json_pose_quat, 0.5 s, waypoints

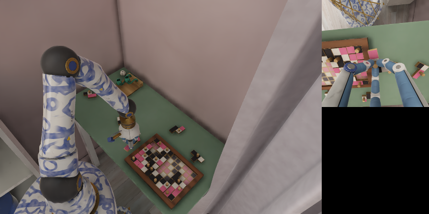R 348 -179 835, 0 0 -100, 100 9 0, 7, tips 0 -12 146, 10 6 147, -10 6 146. Base. Camera -230 -248 1784, 64 -7 -77, -7 -100 3
{"arm": {"position": [0.348, -0.179, 0.835], "rotation": [0.000, -0.673, -0.740, -0.003], "gripper": 0.007, "thumb": [0.000, -0.012, 0.146], "index": [0.010, 0.006, 0.147], "middle": [-0.010, 0.006, 0.146]}, "base": [0.000, 0.000, 0.000]}

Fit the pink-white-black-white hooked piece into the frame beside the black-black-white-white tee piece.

{"arm": {"position": [0.283, -0.246, 0.835], "rotation": [0.000, -0.908, -0.419, 0.003], "gripper": 0.000, "thumb": [0.000, -0.004, 0.143], "index": [0.000, -0.001, 0.140], "middle": [0.000, 0.000, 0.140]}}
